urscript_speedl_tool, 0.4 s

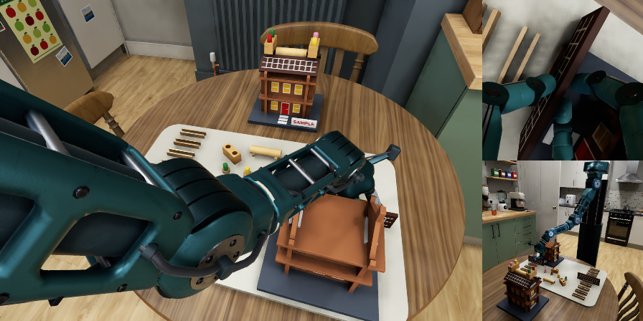R 218 527 329, 33 94 -9, -27 0 -96, 17, tips 0 -17 152, 15 9 152, -14 8 153. Base. Camera 588, -4 74 68, 100 5 0

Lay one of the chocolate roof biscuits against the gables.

speedl(in_tool([0.000, 0.000, 0.002, 0.00, 0.00, 0.00]), a=5)
rq_move(239)
set_thumb([0.000, -0.003, 0.001])
set_index([-0.014, -0.009, 0.001])
set_middle([0.002, 0.001, -0.001])
set_base([0.000, 0.000, 0.000])
